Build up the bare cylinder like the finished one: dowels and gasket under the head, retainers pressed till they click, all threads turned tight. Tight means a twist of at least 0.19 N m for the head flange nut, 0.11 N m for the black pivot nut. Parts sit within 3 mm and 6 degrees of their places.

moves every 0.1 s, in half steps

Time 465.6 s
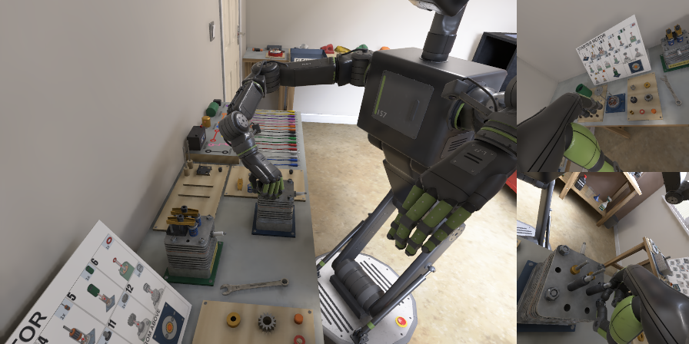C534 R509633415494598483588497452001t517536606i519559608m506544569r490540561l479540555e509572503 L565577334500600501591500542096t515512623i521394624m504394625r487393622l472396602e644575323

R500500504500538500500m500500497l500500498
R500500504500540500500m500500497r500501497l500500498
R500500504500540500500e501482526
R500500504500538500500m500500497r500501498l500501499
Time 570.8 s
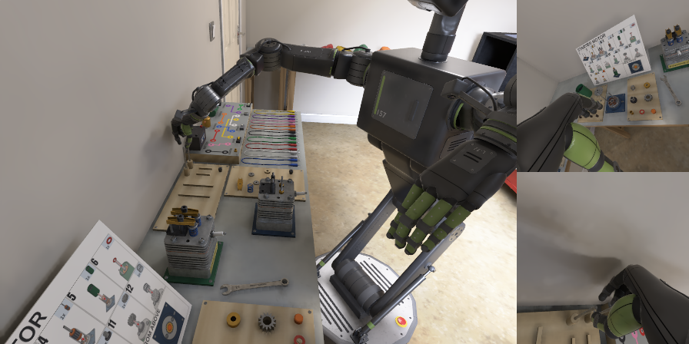C534 R437627483492600505418491556010t515529624i515565625m506543574r490540566l479539559e512559522 L565577335500600501591500542096t515512623i521394624m504394625r487393622l472396602e644575323

R500518502
R502518502
R502516502
R502508502
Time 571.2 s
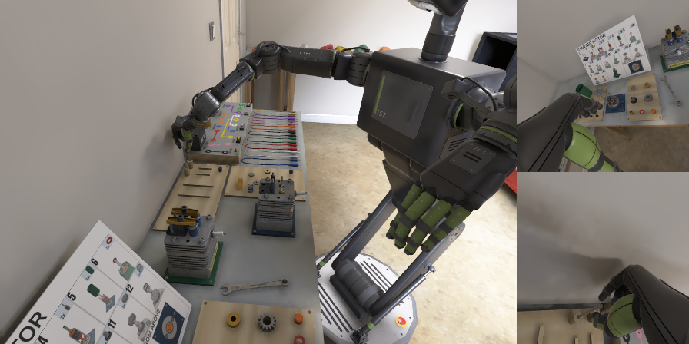C534 R437631483492600505418491556010t515529624i515565625m506543574r490540566l479539559e512561521 L565577335500600501591500542096t515512623i521394624m504394625r487393622l472396602e644575323

hold
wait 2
Rt500504500i500495500
hold
Ri500495500
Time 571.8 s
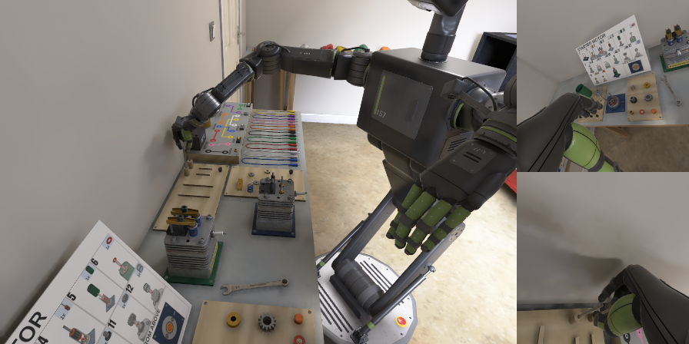C534 R437632483492600505418491556006t515532624i515561626m506543574r490540566l479539559e512561521 L565577335500600501591500542096t515512623i521394624m504394625r487393622l472396602e644575323

Rt501503500i501495500
Rt500503500i500495500
Rt500503500i501494500
Rt500503501i501494500
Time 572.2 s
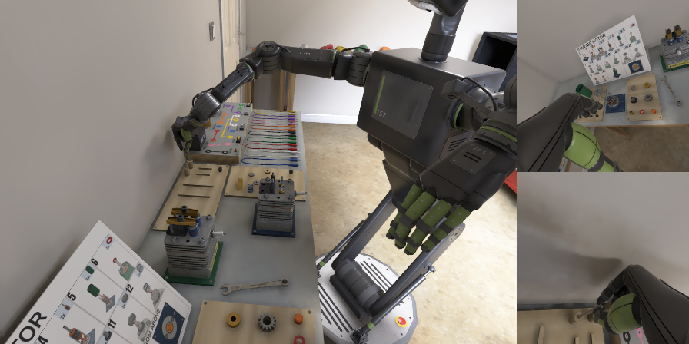C534 R437632483492600505418491556000t515535624i516556626m506543574r490540566l479539559e512561521 L565577335500600501591500542096t515512623i521394624m504394625r487393622l472396602e644575323

Rt500503500
Rt500501500
Rt501505498i501493497m500500499r500500499l500500499
Rt501509497i501490496m500500497r500500497l501500497
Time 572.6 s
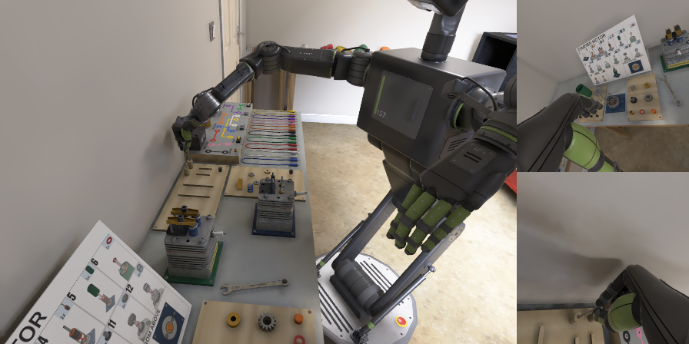C534 R437631483492600505418491556000t515536625i517553626m506543574r490540566l479539559e512561521 L565577335500600501591500542096t515512623i521394624m504394625r487393622l472396602e644575323

Rt501511496
Rt502512496i502490496m500500497r500500497
Rm500500497r500500497l500500498
R502490500t502510497m500500497l500500498
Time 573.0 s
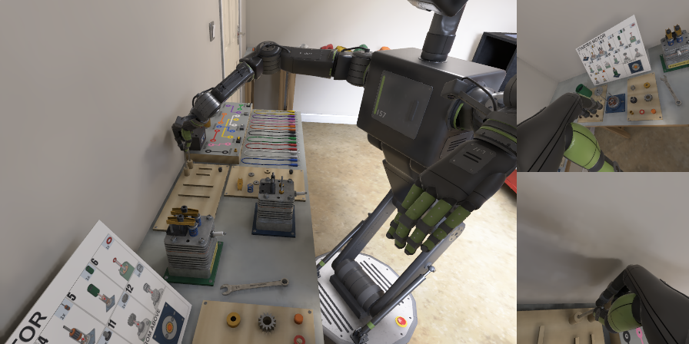C534 R437632483492600505418491556000t515537624i517552625m506544570r490540562l479539556e512561521 L565577335500600501591500542096t515512623i521394624m504394625r487393622l472396602e644575323

R502478500m500500497r500500497l500500498
R502468502m500500497r500500497l500501498
R502466502e502480502
R502466502m500500497r500501498l500501498
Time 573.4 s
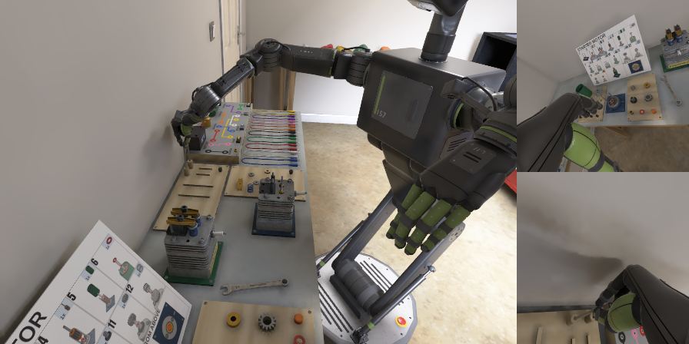C534 R437626483492600505418491556000t515537624i517552625m506544566r490540559l479540553e512558522 L565577335500600501591500542096t515512623i521394624m504394625r487393622l472396602e644575323

R502466500
R502466502
R500464502t502511497i501490497m500501498r499501499l500501499
R502472502
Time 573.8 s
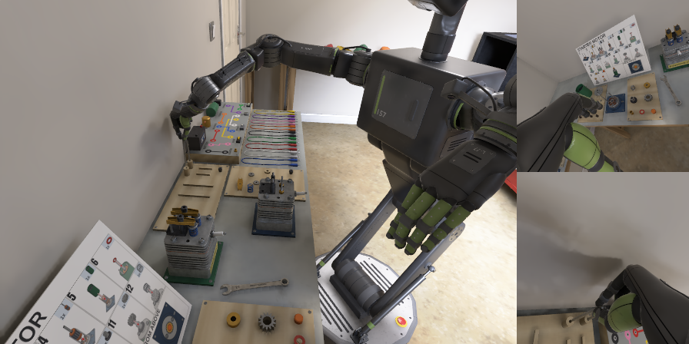C534 R437619483492600505418491556000t515537624i517552626m506544564r490541557l478541552e513555523 L565577335500600501591500542096t515512623i521394624m504394625r487393622l472396602e644575323

hold
Rt502510497i502489496r500501499l500500499
R500498500
hold
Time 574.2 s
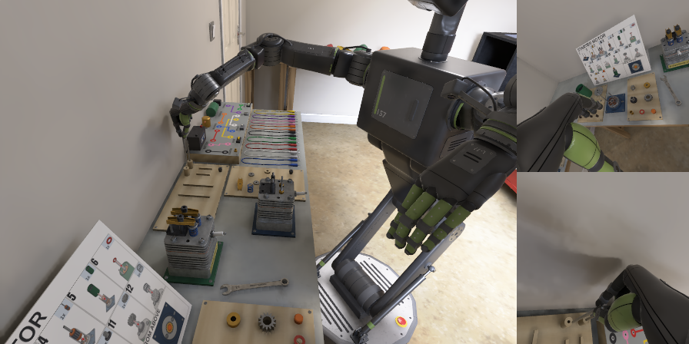C534 R437618483492600505418491556000t515537624i517552626m506545563r490542556l478542551e513555523 L565577335500600501591500542096t515512623i521394624m504394625r487393622l472396602e644575323

hold
R504484500500496500500
R510470496500492500500
R524464485498480500500
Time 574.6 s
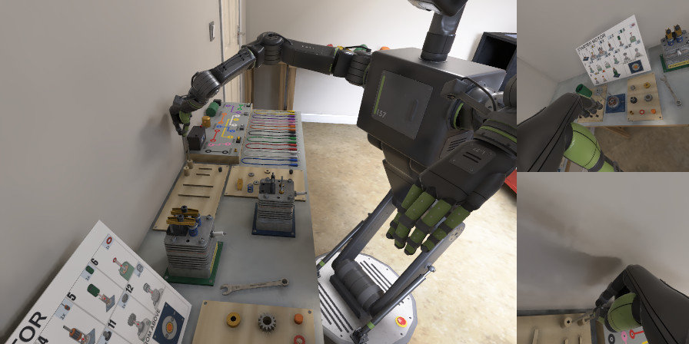C534 R438615482492600505416491554000t515537624i517552626m506545563r490542556l478542551e513554524 L565577335500600501591500542096t515512623i521394624m504394625r487393622l472396602e644575323

R537468473498464500500
R549474462500452502500e519482541
R557480456500444500500
R558482452498442500500
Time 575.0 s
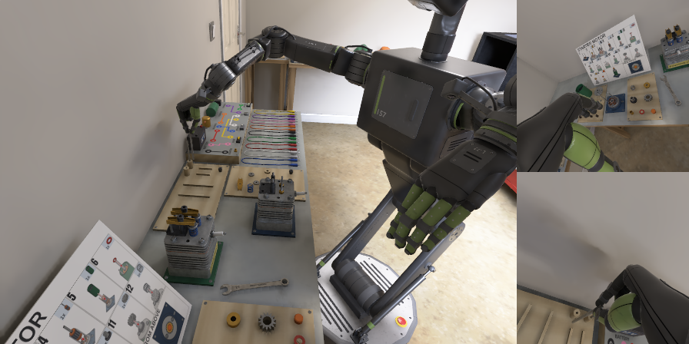C534 R447609475490600502403490523000t515537624i517552626m506545563r490542556l478542551e517550533 L565577335500600501591500542096t515512623i521394624m504394625r487393622l472396602e644575323

R558482452498440500500t503512496i502489496r500501499
R559484454500440500500
R559482454498442500500e515496524
R558482452498442500500e515494524
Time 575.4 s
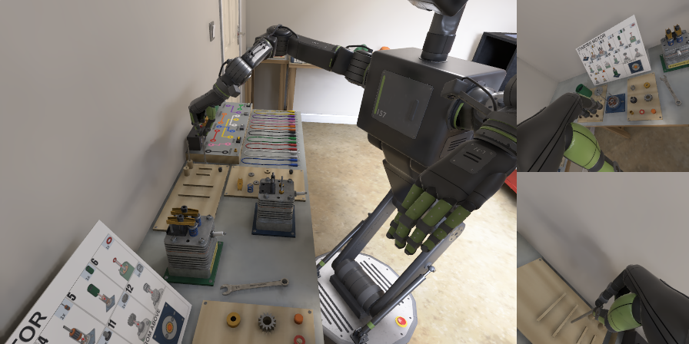C534 R460606464490599497403490479000t515537624i517552626m506545563r490543556l478542551e521550541 L565577335500600501591500542096t515512623i521394624m504394625r487393622l472396602e644575323

R558482452498440500500e511498516
R558482452498440500500e508498512
R559482454500442498500
R557482454500442498500
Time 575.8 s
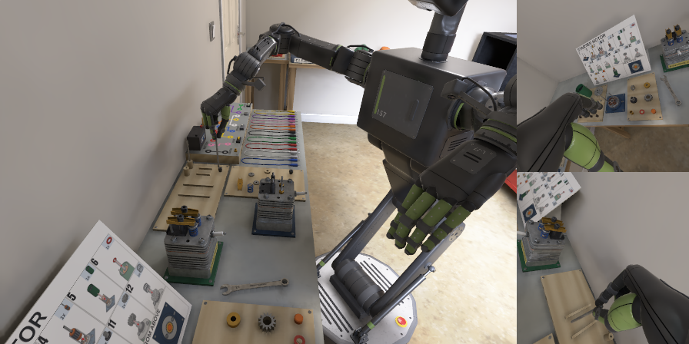C534 R473602453493599493421490439000t515537624i517552626m506545563r490543555l478542551e523550544 L565577335500600501591500542096t515512623i521394624m504394625r487393622l472396602e644575323

R556480452498440500500
R556482452498442500500
R558482452500440500500
R557482454498440500500
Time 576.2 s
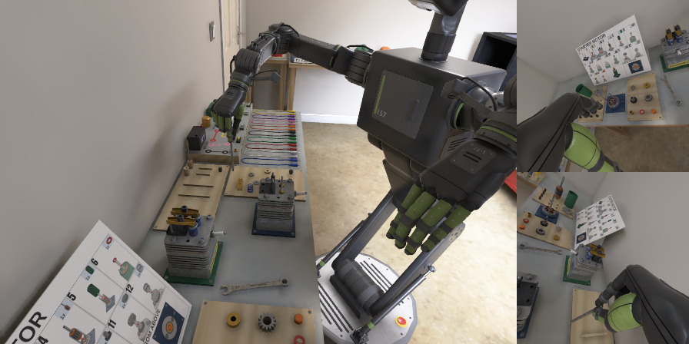C534 R485599442496599490455490411000t515537624i517552626m506545563r490543555l478542551e522549541 L565577335500600501591500542096t515512623i521394624m504394625r487393622l472396602e644575323

R559482454498440500500e483500471
R557482454500442500500e479500461
R556482452500442502500e477502455
R557484454498442500500
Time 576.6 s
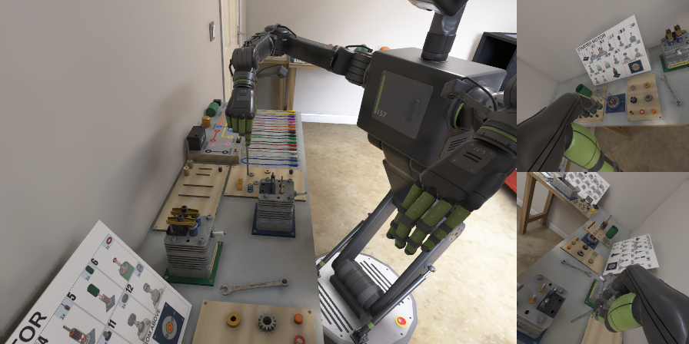C534 R498595432500599489498489401000t515537624i517552626m506545563r490543555l478542551e517550533 L565577335500600501591500542096t515512623i521394624m504394625r487393622l472396602e644575323

R557486456498442500500
R547498462498452500500
R533512473500466500500
R518524487500482500500
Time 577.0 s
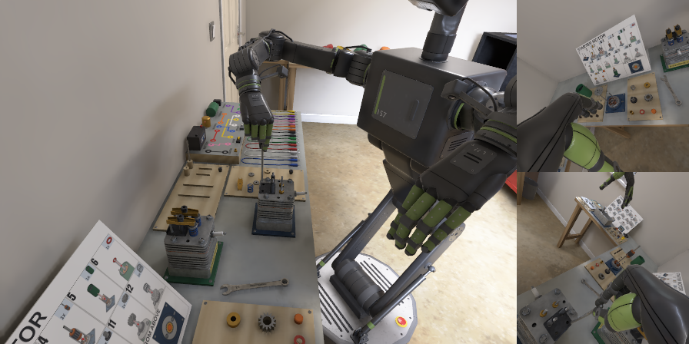C534 R508595423504599490533489406000t515537624i517552626m506545563r490543555l478542551e513553523 L565577334500600501591500542096t515512623i521394624m504394625r487393622l472396602e644575323

R508528500
R502518504
hold
hold
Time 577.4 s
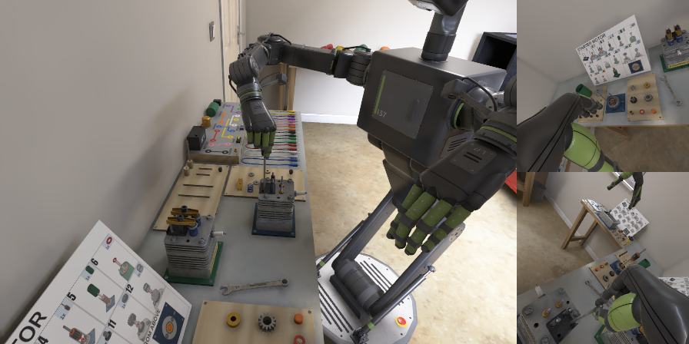C534 R508599423505599490535489407000t515537624i517552626m506545563r490543555l478542551e513555522 L565577335500600501591500542096t515512623i521394624m504394625r487393622l472396602e644575323

hold
R500502502
R498508502
R498510502
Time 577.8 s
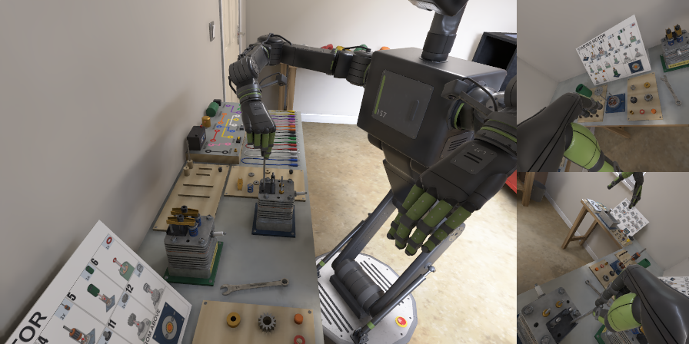C534 R508600422505599490535489407000t515537624i517552626m506545563r490543555l478542551e512556522 L565577334500600501591500542096t515512623i521394624m504394625r487393622l472396602e644575323

R498508502
R500508502
R500506502e500496498
R500506502t504512496i501489496
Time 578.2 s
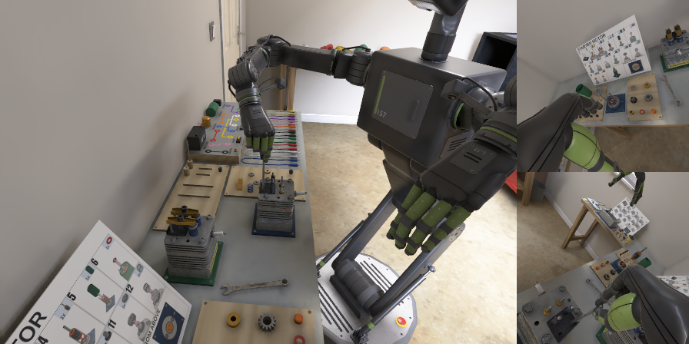C534 R508602422505599490535489407000t515537624i517552626m506545563r490543555l478542551e512556522 L565577334500600501591500542096t515512623i521394624m504394625r487393622l472396602e644575323

R500506502
R502512504
R502514504
R502508502
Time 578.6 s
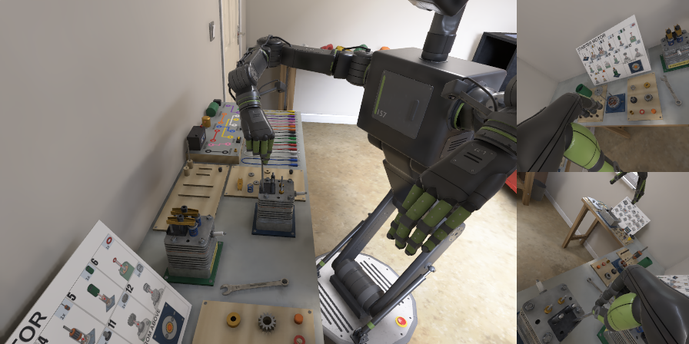C534 R508605422505599490535489407000t518541623i517550625m506545563r490543555l478542551e512557522 L565577334500600501591500542096t515512623i521394624m504394625r487393622l472396602e644575323

Rt498508497i502490496
hold
hold
hold
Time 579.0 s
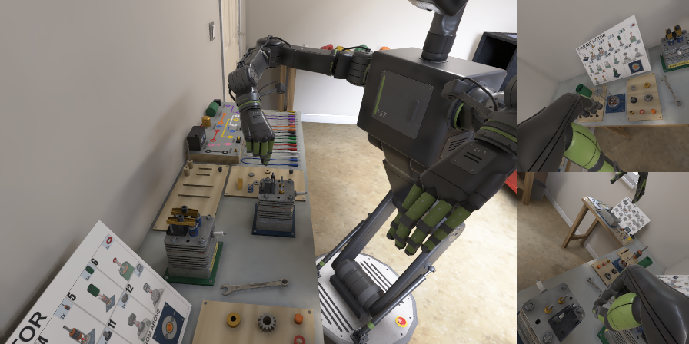C534 R508605422505599490535489407000t517540623i518550625m506545563r490543555l478542551e512557522 L565577334500600501591500542096t515512623i521394624m504394625r487393622l472396602e644575323

hold
hold
Rt498504499i499493498m500501499r500501499l500501499
Rt498500500i499497499m500500501r500500501l501500501
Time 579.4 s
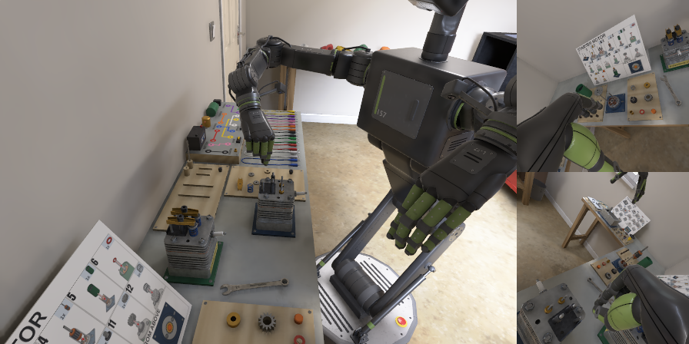C534 R508605422505599490535489407000t517540624i518550625m506545563r490543555l478542550e512557522 L565577334500600501591500542096t515512623i521394624m504394625r487393622l472396602e644575323

Rm500499503r500499503l501499502
R500502504t499501499m500499504r500499504l501498503
R500514504t499502499m500499503r500499503l501499503
R500528502m500500502
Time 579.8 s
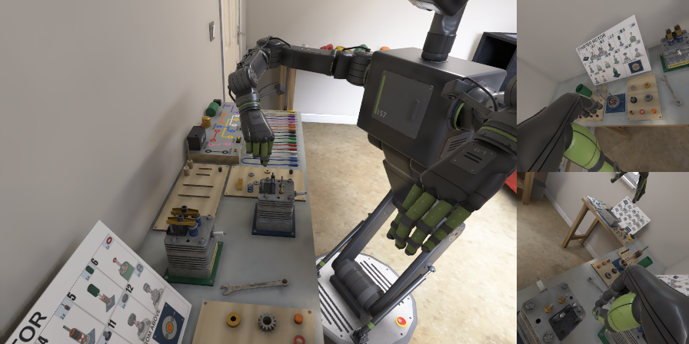C534 R508607422505599489535489407000t516538624i517550625m506544566r490542559l479540553e512558522 L565577334500600501591500542096t515512623i521394624m504394625r487393622l472396602e644575323

R502536502r500499501
R502540502m500500501l500500501
R502542502m500500501r500500501
R500542502
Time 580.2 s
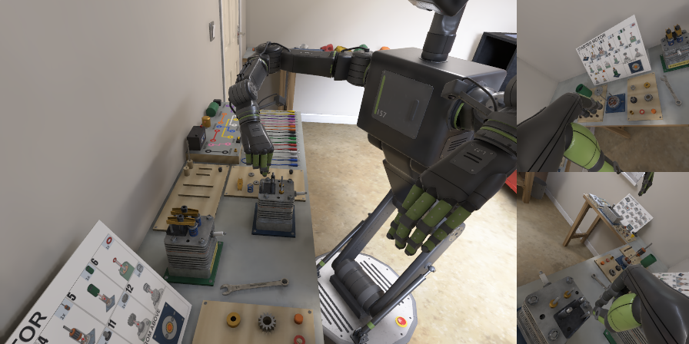C534 R508616422505599490535489407000t516538624i517550625m506544567r490541560l479540555e512562522 L565577334500600501591500542096t515512623i521394624m504394625r487393622l472396602e644575323

R500538502e498512494
R502532502
R502520502
R502520506t500505499i501494498
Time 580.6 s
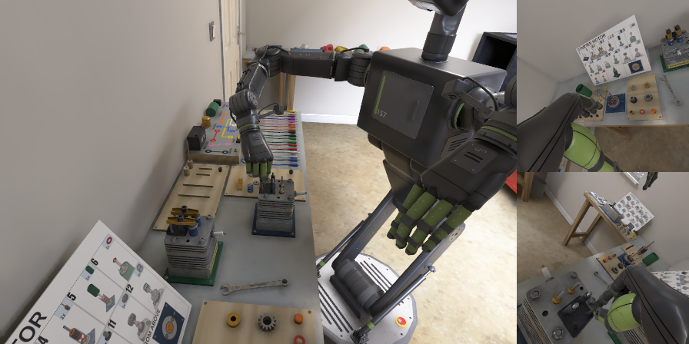C534 R508621422504599489535488407000t516539623i517551625m506544568r490541561l479540555e512564521 L566577335500600501591500542096t515512623i521394624m504394625r487393622l472396602e644575323

R500520506
Rt501507499i501491497r500500499
Rt501508498m500500499l500500499
Rt499509497i501492497m500500498r500501498
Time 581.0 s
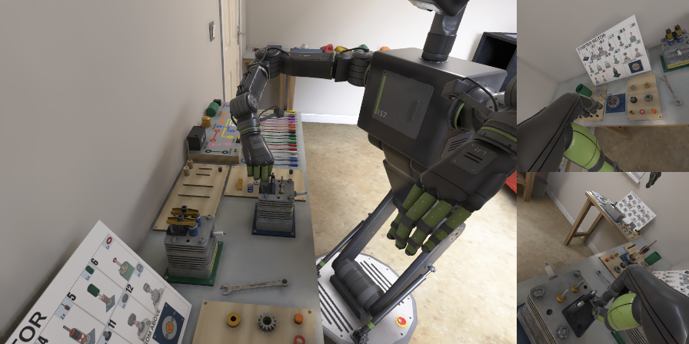C534 R508624422505599490535488407000t517539624i517549625m506544567r490541560l478540554e512565521 L565577334500600501591500542096t515512623i521394624m504394625r487393622l472396602e644575323

Rt499507498i501494498
Rt499502499i500498499m500500501r499500500
Rt500498500i500502500r500499501l500500501
Rt499496500i499504501
Rt499494500i499506501
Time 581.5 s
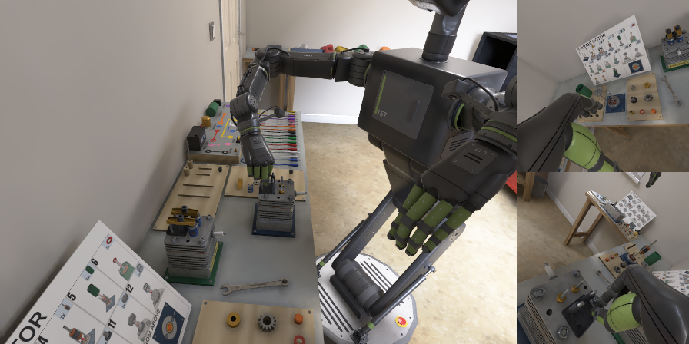C534 R508624422505599490535488407000t518536624i517549625m506544568r490541560l478540555e512565521 L565577334500600501591500542096t515512623i521394624m504394625r487393622l472396602e644575323

Rt498489500i498517500m500500503r500500502l500500502
Rt498490500i498518499m500500504r500500503
Rt498495500m500500505r500500503
Rt499503500i499504500m500500502l500500502
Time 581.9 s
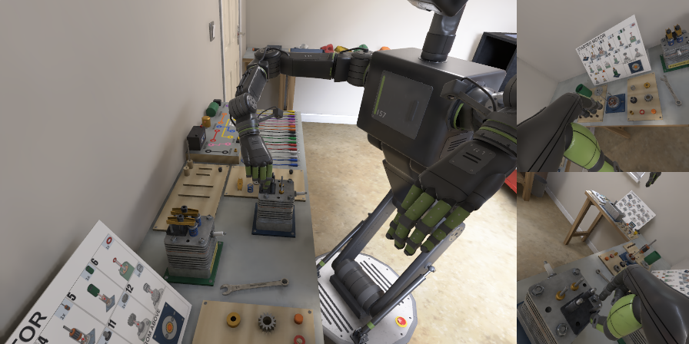C534 R507624422505599489535488407014t515527624i515566624m506544572r490541563l478540556e512566521 L565577334500600501591500542096t515512623i521394624m504394625r487393622l472396602e644575323

Ri500498501m500500502r500500502
Ri500496501r500500502
Rl501500501
Rr500499502l501499502
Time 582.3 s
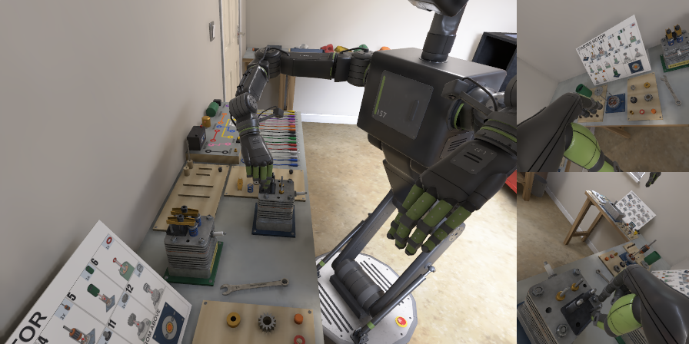C534 R507624422505599489535489407008t515531624i515563625m507544574r490541565l478540559e512565521 L565577334500600501591500542096t515512623i521394624m504394625r487393622l472396602e644575323

Rl501499501
R502496502
R502488502
R502480502
R500476502
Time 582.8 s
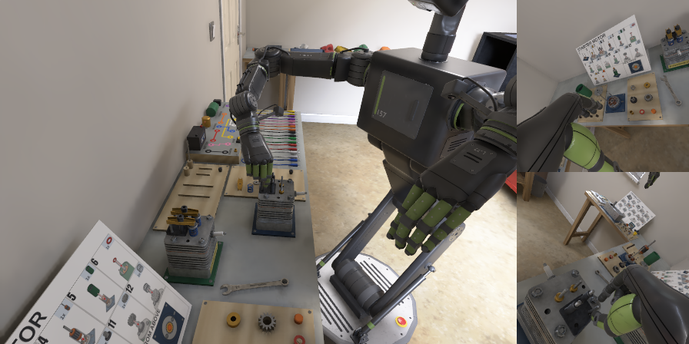C534 R508622422505599489535489407008t515531624i515563625m507544574r490540566l479539559e512565521 L565577334500600501591500542096t515512623i521394624m504394625r487393622l472396602e644575323

R500476502
R502484502
R502494502
hold
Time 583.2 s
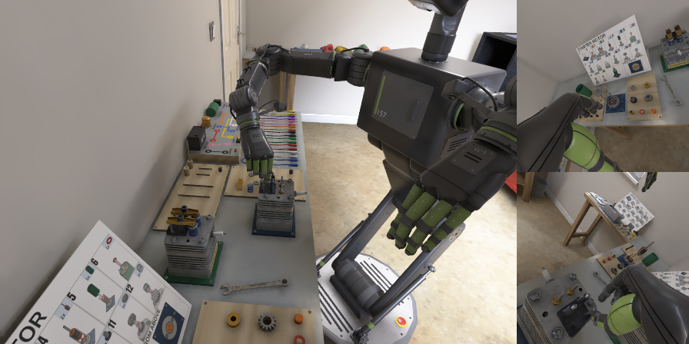C534 R508619422505599489535489407008t515531624i515563625m507544574r490540566l479539559e512563522 L565577334500600501591500542096t515512623i521394624m504394625r487393622l472396602e644575323

hold
R498482506500504500500t500498500i500502500
R490466514500510500500
R473470533500530500500
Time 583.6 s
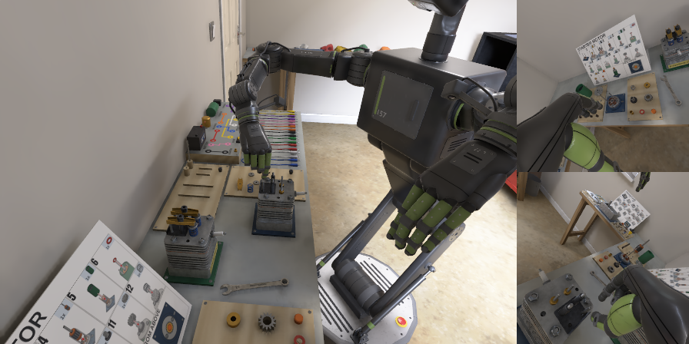C534 R506615424504599489529489405010t515529624i515564625m507544574r490540566l479539559e512562523 L565577334500600501591500542096t515512623i521394624m504394625r487393622l472396602e644575323

R456486553500550500500e522474557
R442494568500562500500e528474565
R436500574500568500500e532478565
R436504572500570498500e532480557
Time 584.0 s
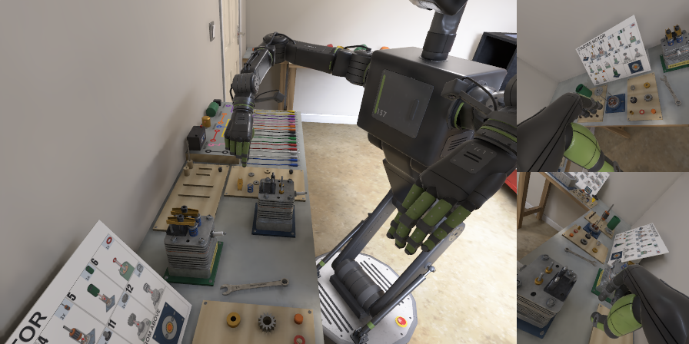C534 R492614439499599489482489402010t515529624i515564625m507544574r490540566l479539559e518557537 L565577335500600501591500542096t515512623i521394624m504394625r487393622l472396602e644575323

R436502572500572498500
R436500570502572500500
R436502570502572500500
R436502572502570500500
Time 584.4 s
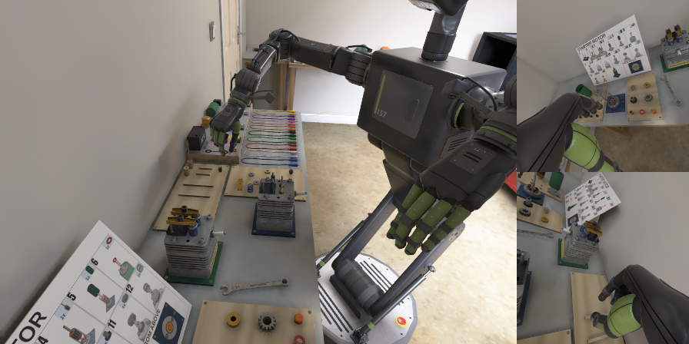C534 R478615454495599491434490425010t515529624i515564625m507544574r490540566l479539559e524555546 L565577335500600501591500542096t515512623i521394624m504394625r487393622l472396602e644575323

R434502572502572500500
R434502572502572500500
R434502572502572500500e498500498
R434502572502572500500e492496488
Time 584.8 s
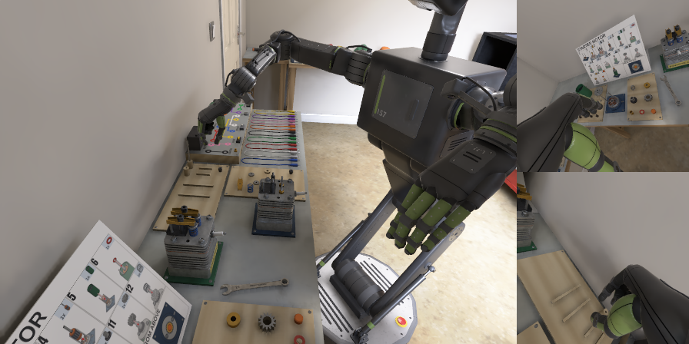C534 R463616470491600495405490469010t515529624i515564625m507544574r490540566l479539559e525556548 L565577335500600501591500542096t515512623i521394624m504394625r487393622l472396602e644575323

R434502570502572500500e483496477
R434502570502572500500e481496473
R434500570502572500500
R436502570502572500500
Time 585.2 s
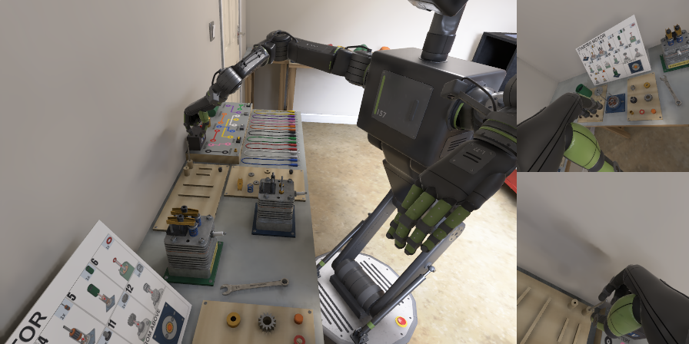C534 R448616485491600500403491523010t515529624i515564625m507544574r490540566l479539559e522556543 L565577335500600501591500542096t515512623i521394624m504394625r487393622l472396602e644575323

R440504566502568500500
R452516554502554500500
R467528537502536500500
R485532519500520500500
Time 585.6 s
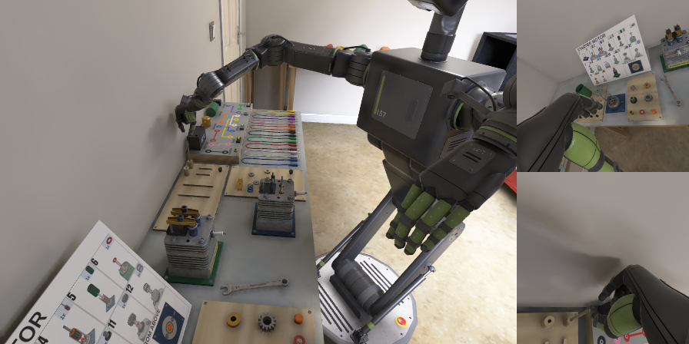C534 R438621496492600504417491555010t515529624i515564625m507544574r490540566l479539559e517558535 L565577335500600501591500542096t515512623i521394624m504394625r487393622l472396602e644575323

R496530506e494506486
R502518500
hold
hold
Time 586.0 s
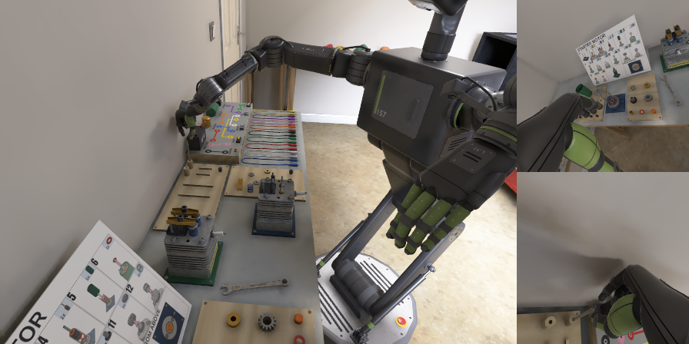C534 R438625496492600504418491556010t515529624i515564625m507544574r490540566l479539559e516559533 L565577335500600501591500542096t515512623i521394624m504394625r487393622l472396602e644575323

hold
R502506502
R502516502502500500500
R502520500
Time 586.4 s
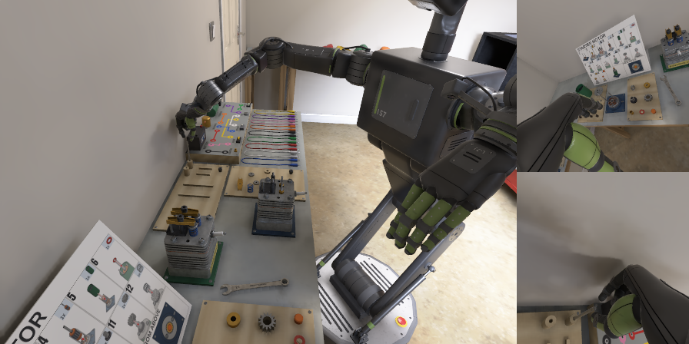C534 R438627496492600505418491556010t515529624i515564625m507544574r490540566l479539559e516559533 L565577335500600501591500542096t515512623i521394624m504394625r487393622l472396602e644575323

R502518500
R502516500
R502514500
R502508500
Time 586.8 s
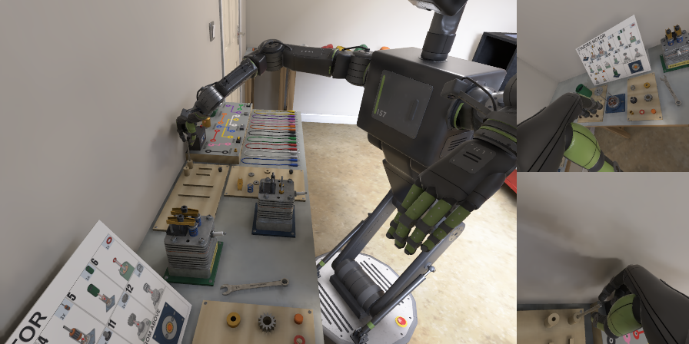C534 R438631496492600505418491556010t515529624i515564625m507544574r490540566l479539559e515561532 L565577335500600501591500542096t515512623i521394624m504394625r487393622l472396602e644575323

R502502502
hold
hold
Rt500505500i500495500
hold
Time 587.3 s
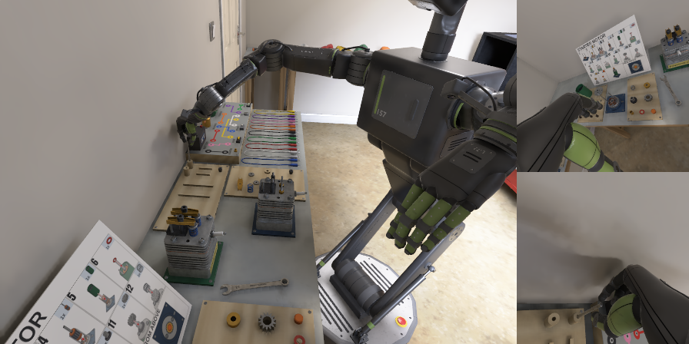C534 R438631496492600505418491556007t515531624i515562626m507544574r490540566l479539559e515561532 L565577335500600501591500542096t515512623i521394624m504394625r487393622l472396602e644575323

Rt500505500i501495500
Rt500504500i501494500
Rt500504500
Rt499504500i500495500
